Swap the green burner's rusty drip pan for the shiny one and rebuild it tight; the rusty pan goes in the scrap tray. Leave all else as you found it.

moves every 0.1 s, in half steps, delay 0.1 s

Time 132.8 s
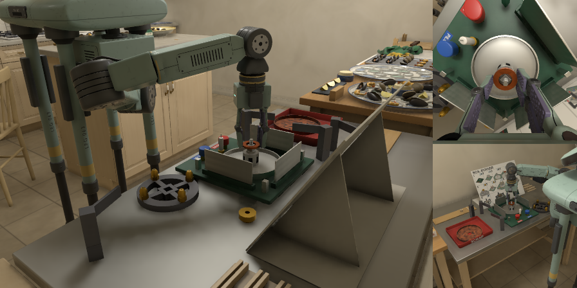C524 R524590461500600500599500515043e439547434

R500510500
R500510500
R500510500
R500512500
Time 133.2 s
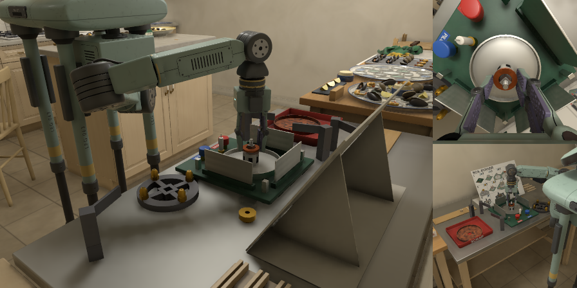C524 R524593461500600500599500515043e439548433

R500510500
R500506500
hold
hold
R500502500500500500513
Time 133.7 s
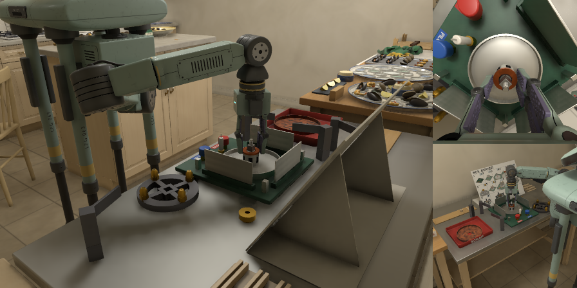C524 R524595461500600500599500515043e439549433

hold
hold
hold
hold
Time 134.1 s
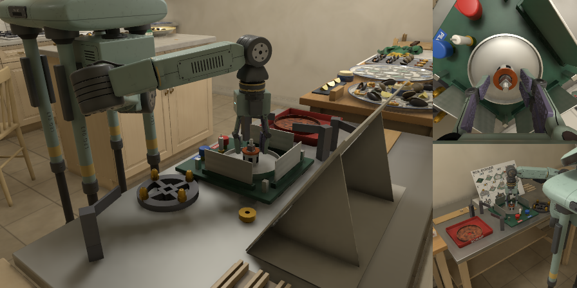C524 R524595461500600500599500515056e439549433

hold
R500488500
R498466500
R485446491500502500500
R464436475500506500500
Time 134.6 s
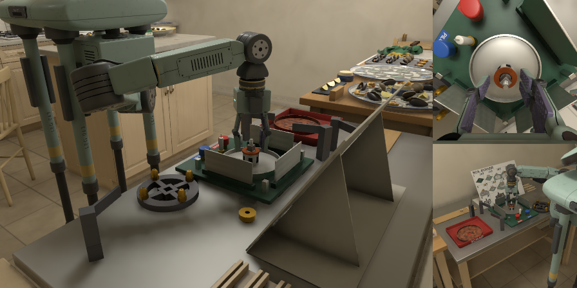C524 R523592461500600500599500515056e439547434

R440446461500510500500
R423472451500512500500
R412492442500514500540
R408500440500516502540
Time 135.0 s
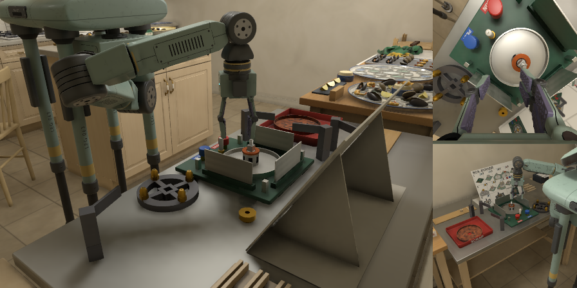C524 R514582455500600500600500510056e427545435

R408500442500516502540e402498525
R410500442500514502540e401482537
R412506444500514502540e411496536
R415520446500514502532e419514532
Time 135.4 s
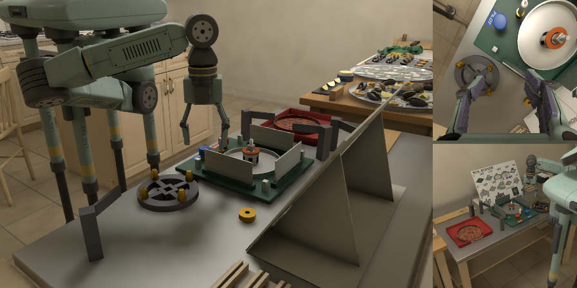C524 R495581443501600500600499498076e405545440

R436546458500512500500e433504534
R459574474e452508525
R481580488
R494564497
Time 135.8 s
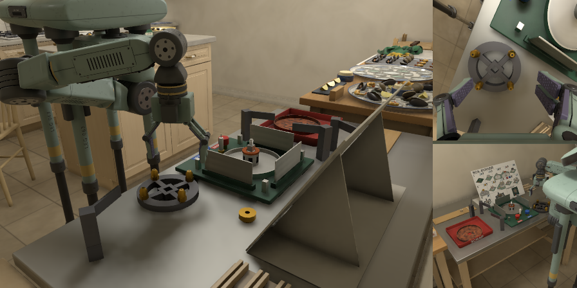C524 R478591432500600500599500489112e391548447

R500538500500502500500
hold
hold
hold
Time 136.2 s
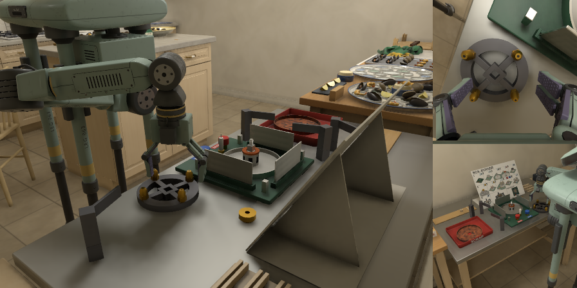C524 R477600432500600501599500488112e389552446

R500500500
R500502500
R500516500
R500530498
R500542498
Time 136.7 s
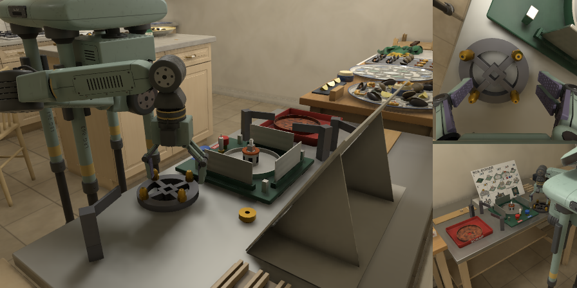C524 R477602432500600500599500488112e389553446

R500544500
R500536500
R500524500
R500512500
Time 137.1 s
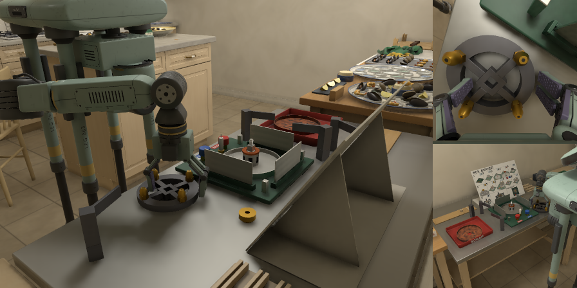C524 R478611431500600500599500488112e388557445

hold
hold
R500500500500500500477
hold
hold
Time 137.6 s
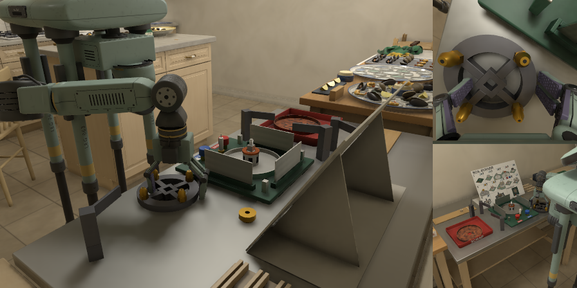C524 R478612431500600500599500488110e388557445

hold
hold
hold
hold
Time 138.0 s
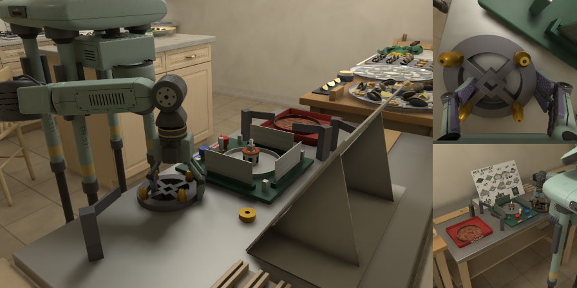C524 R478612431500600500599500488100e388557445

hold
hold
hold
R500476500
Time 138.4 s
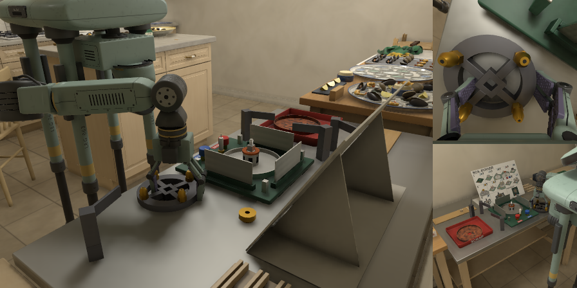C524 R478612431500600500599500488100e388557445

R500448500
R500412500498500502500
R506386503498498502500
R530390517500496502500
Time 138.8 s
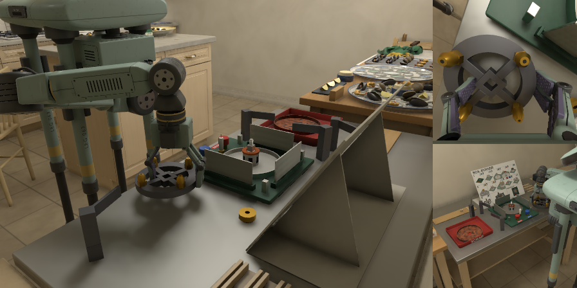C524 R478600431500600500599500488100e389553446

R555414533500492502500
R579452547500488502500
R591480554500486500500e584470474
R598492557500486500500e592472475
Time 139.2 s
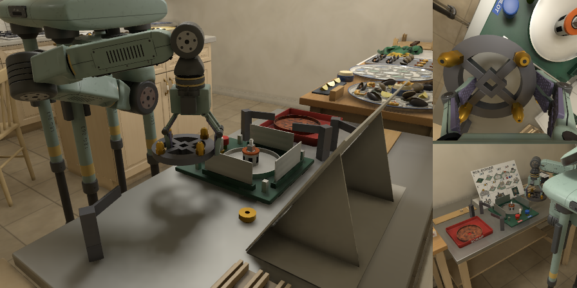C524 R491585439500600501600500495100e400543443

R594494556500486500500e594478479
R598494557500484500500e601478485
R598494557500486500500e607488486
R596492557500486500500e613512481
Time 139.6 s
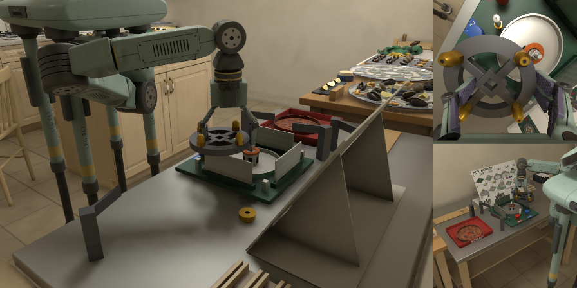C524 R512586451500600500600500506100e420539439

R589492554500486500500e609516488
R566500538500490500500e578506499
R538504523500494500500
R517500508
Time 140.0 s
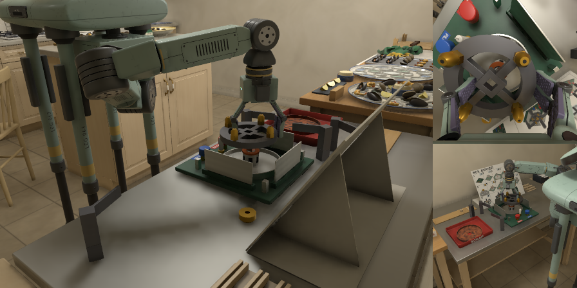C524 R529586461501600501599499514100e441541436

hold
hold
hold
hold
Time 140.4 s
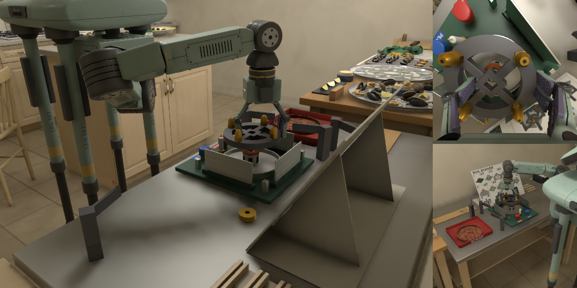C524 R530587462501600501599499515100e444541436

hold
R498494502498500504500
R498496502
R498500500
R498502500
R498502500
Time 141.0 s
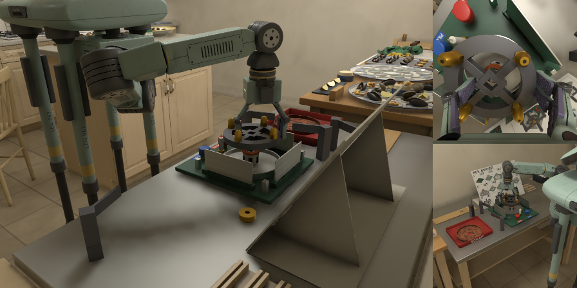C524 R530588462500600500599500515100e444541436

R500502502
R500502500
R498502500
R498502500
